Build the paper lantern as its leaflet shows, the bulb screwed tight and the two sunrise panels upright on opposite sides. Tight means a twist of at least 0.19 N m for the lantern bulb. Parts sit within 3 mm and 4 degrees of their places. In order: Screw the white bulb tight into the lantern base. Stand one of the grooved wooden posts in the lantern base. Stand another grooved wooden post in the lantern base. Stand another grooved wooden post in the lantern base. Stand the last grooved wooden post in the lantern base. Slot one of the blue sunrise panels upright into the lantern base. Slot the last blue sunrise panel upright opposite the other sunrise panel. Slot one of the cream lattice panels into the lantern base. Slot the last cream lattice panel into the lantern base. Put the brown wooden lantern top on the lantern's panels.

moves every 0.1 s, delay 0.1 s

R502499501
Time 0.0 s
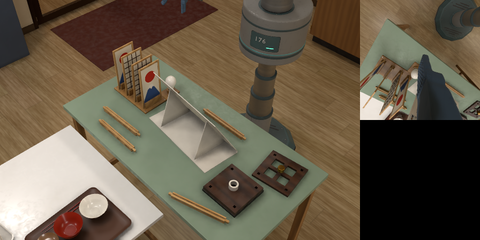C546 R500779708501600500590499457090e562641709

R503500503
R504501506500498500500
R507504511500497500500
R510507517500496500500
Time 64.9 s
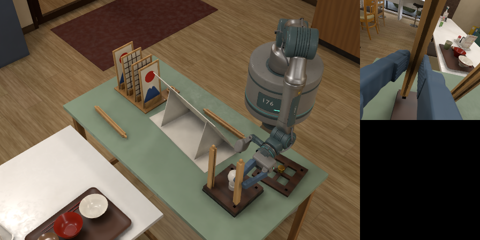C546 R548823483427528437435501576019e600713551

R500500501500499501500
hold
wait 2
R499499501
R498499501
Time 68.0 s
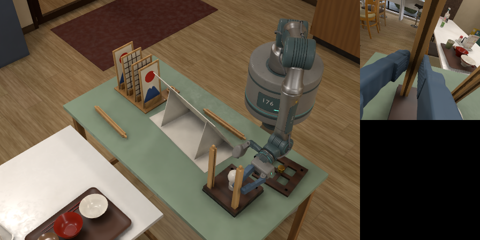C546 R547830483428527436434499575019e598721547

hold
hold
R499499503
R498500504
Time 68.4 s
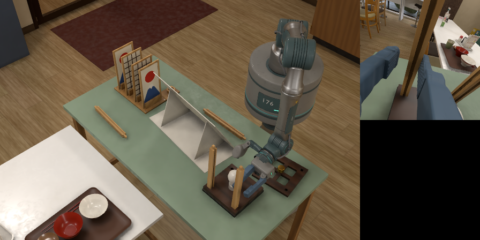C546 R547830483428527436434499575037e598721547

hold
hold
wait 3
R501494504
R503487507
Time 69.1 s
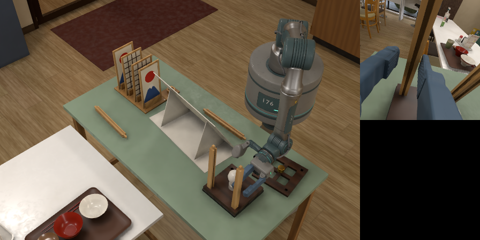C546 R547831484428527436434499575037e598721547

R507477511
R510470515
R509463523503504496500
R504460531505509492500
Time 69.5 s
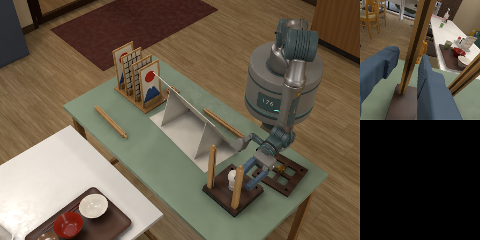C546 R550821489428528437434499575037e602707554

R492458536506515488500
R479459537506519485500
R470458532503519483500
R464458527500518485500
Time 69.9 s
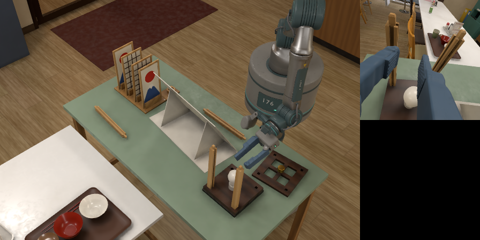C546 R547806502423543453449502586037e604690568

R458460522498517487500
R453465519497517488500
R449473519497517490500
R446482520498517491500
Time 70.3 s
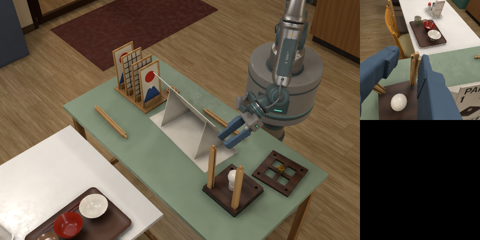C546 R527788512424559473477514596037e597677588

R444492521499516492500
R443500522500515493500
R445506523501515494500
R446510524501515494500
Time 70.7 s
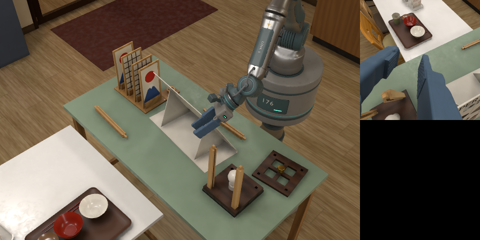C546 R503786521428568490501516599037e586680588

R448514524501515494500
R449517526502514494500
R451519527502514495500
R452521528502514495500
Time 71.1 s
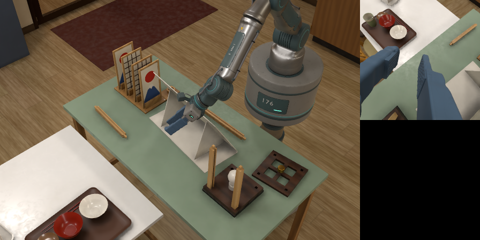C546 R483792530433574505522513597037e575686586

R455524529502514494500
R458527531502513494500
R461530532502513495500
R464532533501513495500
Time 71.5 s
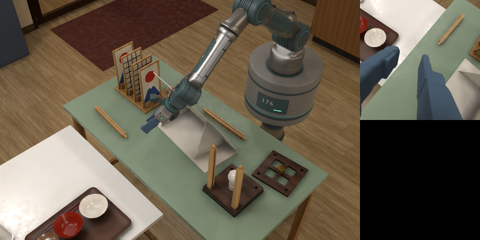C546 R463803542443580520542507591037e559699584

R467535533501512495500
R470536535501511496500
R473538536500511497500
R476538536500510498500
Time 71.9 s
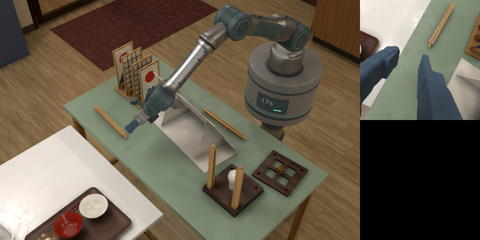C546 R448819556455584531558501581037e544716585

R478539537500509499500
R480540538500509500500
R483539537500508501500
R486538534500507501500
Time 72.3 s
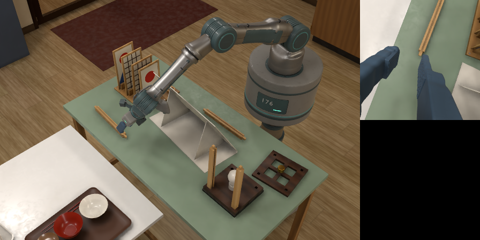C546 R438836572463585538570499572037e533732589

R490532528500506502500
R493527522500504502500
R497518514500502501500
R499512508
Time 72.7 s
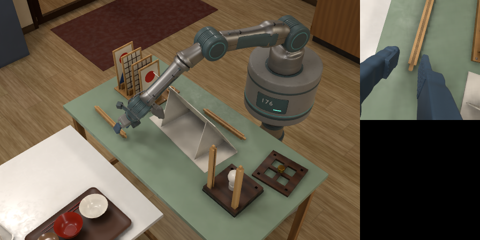C546 R433851584465584541576500565037e527744594

R501505503
hold
R501497500500501501500
hold
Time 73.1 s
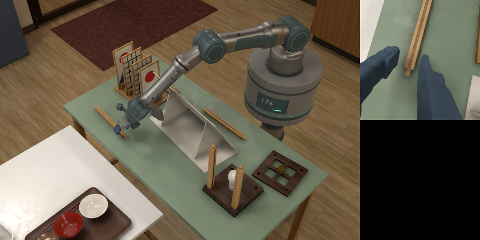C546 R432855586466584541576500565037e526747595

R502499500500500500500
R501499501
R499501505
R496505509500500500503
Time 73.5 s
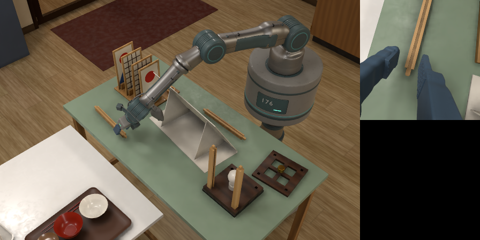C546 R432855586466584542577500564037e526747594

R495512509500500500503
R497516506500500500490
R497514501
R498509498
